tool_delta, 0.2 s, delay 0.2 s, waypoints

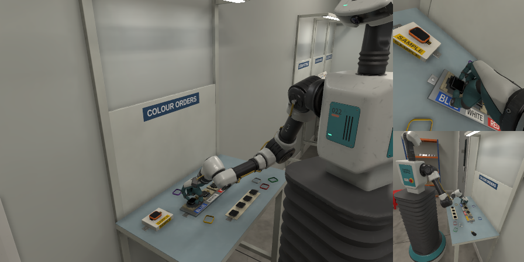R -41 668 982, 0 100 0, -80 0 60, 20, tips 17 22 107, 17 69 108, 6 45 62, -10 43 56, -22 42 50. Base. Camera 694, -1 33 95, 100 4 0

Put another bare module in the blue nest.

R501501500500500501485t500506498i501493497m500500500r500500500l500500500 B500500500
